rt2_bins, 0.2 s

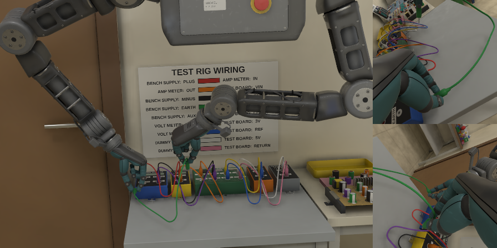R 139 116 166, 47 -1 -88, 1 100 0, 0, tips 15 37 125, 16 54 126, 6 44 68, -10 42 60. L 204 274 67, -6 0 -100, 2 100 0, 0, tips 15 -36 124, 16 -58 125, 6 -44 66, -10 -41 58. Base. Camera -1296 153 610, 97 -3 -23, -4 -100 -4

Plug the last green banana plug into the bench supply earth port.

0 159 114 130 129 152 127 255 128 128 128 128 128 128 128 128 128 128 128 128 125 127 148 129 147 129 255 128 128 128 128 128 128 128 128 127 128 128 128 128 128 128
